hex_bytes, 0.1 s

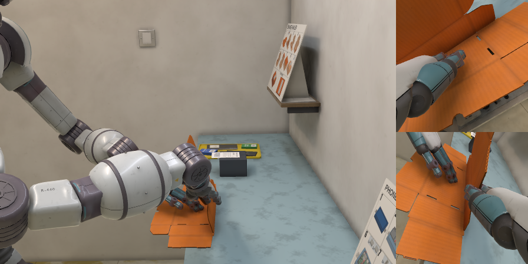R -9 571 1191, 3 100 0, 31 -1 95, 32, tips 61 131 91, 36 177 119, 6 189 126. L -142 644 1431, 2 100 -1, -100 3 5, 35, tips 73 -128 92, 38 -176 120, 19 -191 123. Base. Camera 1388, -1 24 97, 100 3 0

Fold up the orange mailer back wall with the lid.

7EA73B7DD8108197F3BBD84F7F5803800800800800800800800800800800800800D3D8008008008008008007E77FF801800800800
